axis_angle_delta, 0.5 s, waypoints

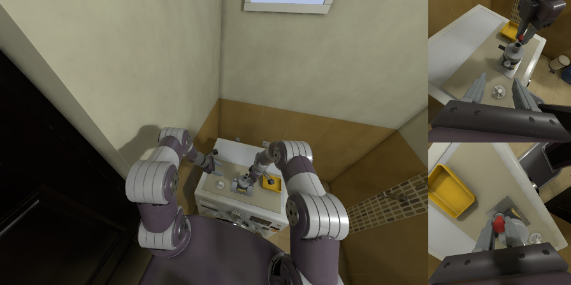R 460 -76 126, -1 0 -100, -88 48 1, 24. L 443 131 179, 28 -64 -72, -92 -40 0, 57. Base. Camera -5 26 919, 64 21 -74, 31 -95 0

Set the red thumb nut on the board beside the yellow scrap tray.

right position: 0.0 -0.1 0.0; rotation: 0.00 -0.01 1.00 64.2; gripper: 0.0
left position: 0.0 0.0 0.0
base: 0.0 0.0 0.0
